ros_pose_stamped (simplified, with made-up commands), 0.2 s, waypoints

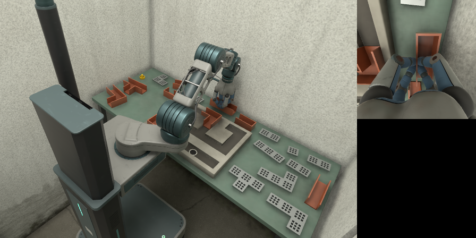R 623 -100 48, 0 0 -100, 69 -72 0, 4, tips 0 -10 156, 12 0 156, 0 12 156, -11 0 156. Base. Camera -384 -527 857, 61 43 -66, 62 -78 6
pose: {position: {x: 0.6232, y: -0.0995, z: 0.0485}, orientation: {x: -0.928, y: -0.372, z: 0.000, w: 0.002}}
gripper: {position: 0.0038}
thumb: {thumb_x: 0.0000, thumb_y: -0.0105, thumb_z: 0.1563}
index: {index_x: 0.0124, index_y: 0.0000, index_z: 0.1563}
middle: {middle_x: 0.0000, middle_y: 0.0123, middle_z: 0.1563}
ring: {ring_x: -0.0107, ring_y: 0.0000, ring_z: 0.1564}
base: {forward: 0.0000, left: 0.0000, turn_left: 0.000}

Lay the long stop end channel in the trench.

pose: {position: {x: 0.5707, y: -0.0498, z: 0.1086}, orientation: {x: -0.930, y: -0.367, z: 0.000, w: 0.002}}
gripper: {position: 0.0000}
thumb: {thumb_x: 0.0000, thumb_y: 0.0165, thumb_z: 0.1373}
index: {index_x: -0.0267, index_y: 0.0000, index_z: 0.1243}
middle: {middle_x: 0.0000, middle_y: -0.0257, middle_z: 0.1253}
ring: {ring_x: 0.0263, ring_y: 0.0000, ring_z: 0.1244}
base: {forward: 0.0002, left: 0.0000, turn_left: 0.000}
